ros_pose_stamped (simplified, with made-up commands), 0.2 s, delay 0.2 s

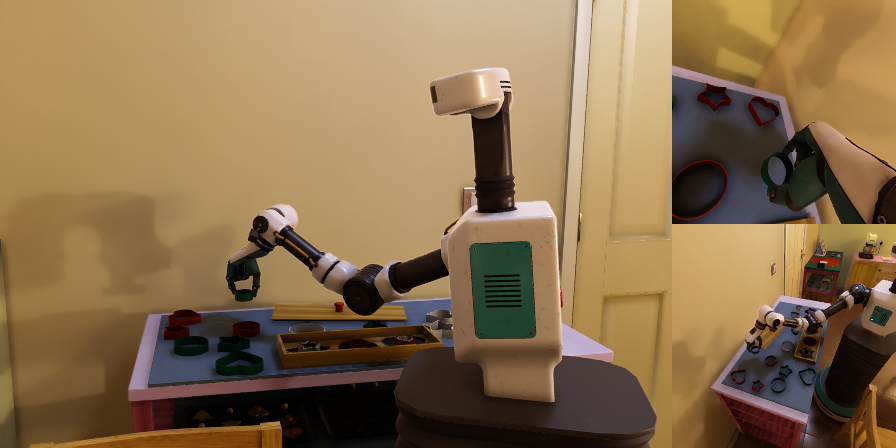R 668 -428 92, 0 0 -100, 99 -16 0, 28, tips 15 16 124, 15 74 125, 6 44 67, -10 41 60, -21 40 54. Base. Camera 15 1090 532, 25 -95 -16, -97 -26 0
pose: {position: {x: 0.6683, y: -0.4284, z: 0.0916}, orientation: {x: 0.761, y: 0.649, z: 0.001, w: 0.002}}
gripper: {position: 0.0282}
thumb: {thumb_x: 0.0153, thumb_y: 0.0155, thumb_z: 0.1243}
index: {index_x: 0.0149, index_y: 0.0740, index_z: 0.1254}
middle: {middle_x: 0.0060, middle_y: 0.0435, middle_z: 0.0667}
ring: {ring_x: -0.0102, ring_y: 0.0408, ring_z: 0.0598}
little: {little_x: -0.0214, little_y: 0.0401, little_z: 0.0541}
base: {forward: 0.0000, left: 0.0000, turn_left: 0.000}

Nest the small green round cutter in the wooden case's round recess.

pose: {position: {x: 0.6658, y: -0.4271, z: 0.0915}, orientation: {x: 0.762, y: 0.648, z: 0.000, w: 0.000}}
gripper: {position: 0.0137}
thumb: {thumb_x: 0.0158, thumb_y: 0.0221, thumb_z: 0.1237}
index: {index_x: 0.0155, index_y: 0.0681, index_z: 0.1245}
middle: {middle_x: 0.0060, middle_y: 0.0435, middle_z: 0.0666}
ring: {ring_x: -0.0105, ring_y: 0.0411, ring_z: 0.0597}
little: {little_x: -0.0208, little_y: 0.0400, little_z: 0.0547}
